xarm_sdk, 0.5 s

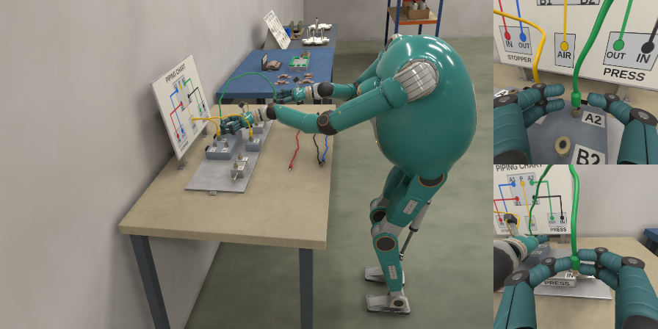R 563 -132 987, 99 10 -14, 10 -100 0, 6, tips 0 -13 130, 12 10 131, -12 10 131. L 764 63 933, 94 26 -20, 27 -96 -1, 29, tips 0 24 129, 12 -23 130, -12 -23 130. Base. Camera 259 1588 1604, 23 -85 -48, -97 -21 -8
right.set_servo_cartesian([563.2, -132.2, 987.0, 179.9, -81.9, 5.7])
right.set_gripper_position(39)
right.move_thumb(0.0, -13.0, 129.5)
right.move_index(11.5, 9.8, 130.6)
right.move_middle(-11.5, 10.1, 131.4)
left.set_servo_cartesian([764.1, 62.9, 932.8, -175.9, -78.3, 11.4])
left.set_gripper_position(198)
left.move_thumb(0.0, 24.0, 129.1)
left.move_index(11.5, -22.7, 130.4)
left.move_middle(-11.5, -22.5, 130.5)
base.move(0.0, 0.0, 0.0)

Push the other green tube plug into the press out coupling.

right.set_servo_cartesian([563.1, -132.2, 986.4, 179.9, -81.8, 5.6])
right.set_gripper_position(0)
right.move_thumb(0.0, 3.2, 118.4)
right.move_index(11.5, -3.1, 122.3)
right.move_middle(-11.5, -5.8, 122.2)
left.set_servo_cartesian([719.7, 51.8, 939.0, -176.2, -78.0, 11.7])
left.set_gripper_position(193)
left.move_thumb(0.0, 24.2, 128.8)
left.move_index(11.5, -22.1, 130.5)
left.move_middle(-11.5, -22.2, 130.6)
